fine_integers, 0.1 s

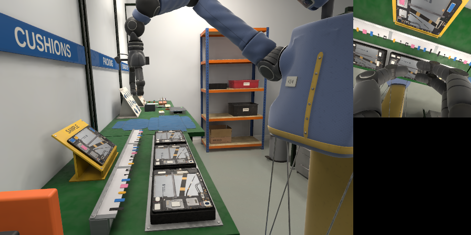R 741 -247 1089, 0 0 -100, -1 -100 0, 16, tips 0 -20 159, 15 19 160, -15 19 160. Base. Camera 874 669 1163, -30 -94 -18, -95 31 -3
74070,-24699,108918,-31402,95,-45,1583,0,-1976,15865,1517,1857,15981,-1517,1858,15981,0,0,0

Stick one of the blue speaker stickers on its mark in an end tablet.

74132,-24701,108856,-31401,97,-32,1579,0,-1964,15870,1517,1870,15973,-1517,1872,15974,529,3893,-1057
